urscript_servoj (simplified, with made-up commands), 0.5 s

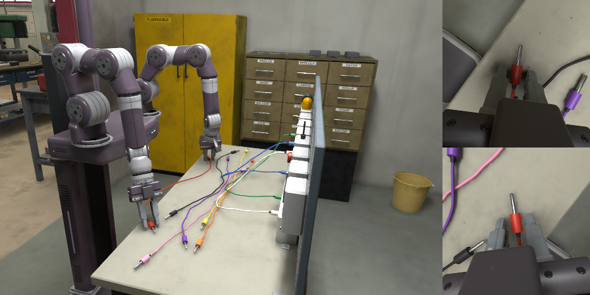R joints 8 -15 95 95 -134 20 172, 308 -278 17, 30 -29 -91, -72 -70 -1, 27. L joints 6 28 47 100 -58 26 168, 319 298 17, -18 35 -92, 89 46 1, 27. Torso joints 715. Base. Camera 738 -1055 591, -24 91 -35, 96 27 2
right: servoj([0.1358, -0.2696, 1.6559, 1.6539, -2.3439, 0.3530, 2.9959])
right: rq_move(181)
left: servoj([0.1025, 0.4826, 0.8130, 1.7432, -1.0073, 0.4484, 2.9368])
left: rq_move(182)
set_torso([0.715])
set_base([0.000, 0.000, 0.0000])

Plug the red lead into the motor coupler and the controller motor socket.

right: servoj([0.1307, -0.2449, 1.6509, 1.6404, -2.3311, 0.3544, 2.9868])
right: rq_move(255)
left: servoj([0.0994, 0.4801, 0.8301, 1.7318, -1.0245, 0.4454, 2.9592])
left: rq_move(255)
set_torso([0.714])
set_base([0.000, 0.000, 0.0001])
